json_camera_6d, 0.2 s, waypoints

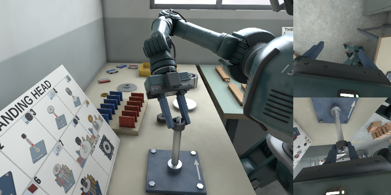R 77 59 508, 23 94 -27, 94 -15 29, 33. L 486 281 59, 0 89 45, -90 -19 39, 110. Base. Camera 449, 0 -89 -45
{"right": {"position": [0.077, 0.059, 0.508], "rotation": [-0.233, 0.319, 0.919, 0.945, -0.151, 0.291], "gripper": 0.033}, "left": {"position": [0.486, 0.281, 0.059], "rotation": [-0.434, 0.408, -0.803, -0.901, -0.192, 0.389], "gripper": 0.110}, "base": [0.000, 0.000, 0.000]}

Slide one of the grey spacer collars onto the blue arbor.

{"right": {"position": [0.077, 0.116, 0.538], "rotation": [-0.232, 0.319, 0.919, 0.945, -0.151, 0.291], "gripper": 0.019}, "left": {"position": [0.486, 0.281, 0.059], "rotation": [-0.434, 0.408, -0.803, -0.901, -0.192, 0.389], "gripper": 0.110}, "base": [0.001, 0.000, 0.001]}
